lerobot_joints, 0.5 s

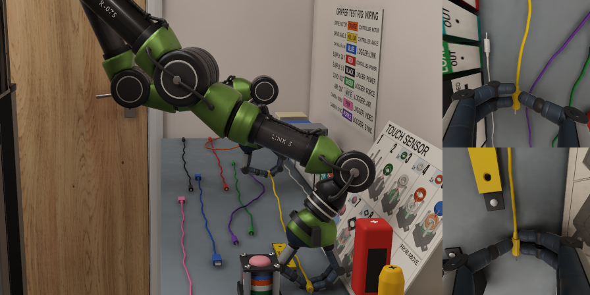R joints 20 41 28 -13 -108 -18, 561 -417 -1, 0 0 -100, 100 -2 0, 8, tips 0 -13 128, 12 11 130, -12 12 131. L joints -7 16 80 3 -112 4, 586 155 47, 40 -5 -92, -92 4 -40, 4, tips 0 11 126, 12 -9 130, -12 -10 130. Torso joints 750. Base. Camera 294 -1489 527, 9 97 -23, 100 -9 1
{"right_j1.pos": 19.8, "right_j2.pos": 41.4, "right_j3.pos": 28.5, "right_j4.pos": -12.6, "right_j5.pos": -107.7, "right_j6.pos": -18.5, "right_grip.pos": 6, "right_thumb_x.pos": 0.0, "right_thumb_y.pos": -13.2, "right_thumb_z.pos": 127.9, "right_index_x.pos": 11.5, "right_index_y.pos": 11.2, "right_index_z.pos": 130.5, "right_middle_x.pos": -11.5, "right_middle_y.pos": 11.6, "right_middle_z.pos": 130.5, "left_j1.pos": -7.0, "left_j2.pos": 16.0, "left_j3.pos": 80.1, "left_j4.pos": 2.8, "left_j5.pos": -112.3, "left_j6.pos": 4.3, "left_grip.pos": 3, "left_thumb_x.pos": 0.0, "left_thumb_y.pos": 11.3, "left_thumb_z.pos": 126.3, "left_index_x.pos": 11.5, "left_index_y.pos": -8.8, "left_index_z.pos": 129.6, "left_middle_x.pos": -11.5, "left_middle_y.pos": -10.4, "left_middle_z.pos": 130.1, "t1.pos": 750.0, "forward.pos": 0.0, "left.pos": 0.0, "turn_left.pos": 0.0}

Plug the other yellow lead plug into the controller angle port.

{"right_j1.pos": 19.8, "right_j2.pos": 41.6, "right_j3.pos": 26.8, "right_j4.pos": -12.4, "right_j5.pos": -106.4, "right_j6.pos": -18.2, "right_grip.pos": 0, "right_thumb_x.pos": 0.0, "right_thumb_y.pos": -2.2, "right_thumb_z.pos": 120.3, "right_index_x.pos": 11.5, "right_index_y.pos": 2.5, "right_index_z.pos": 124.8, "right_middle_x.pos": -11.5, "right_middle_y.pos": 2.9, "right_middle_z.pos": 124.9, "left_j1.pos": -7.0, "left_j2.pos": 15.8, "left_j3.pos": 80.5, "left_j4.pos": 2.7, "left_j5.pos": -112.4, "left_j6.pos": 4.0, "left_grip.pos": 0, "left_thumb_x.pos": 0.0, "left_thumb_y.pos": 1.8, "left_thumb_z.pos": 120.6, "left_index_x.pos": 11.5, "left_index_y.pos": -0.3, "left_index_z.pos": 124.9, "left_middle_x.pos": -11.5, "left_middle_y.pos": -1.8, "left_middle_z.pos": 125.3, "t1.pos": 749.5, "forward.pos": 0.0, "left.pos": 0.1, "turn_left.pos": 0.0}
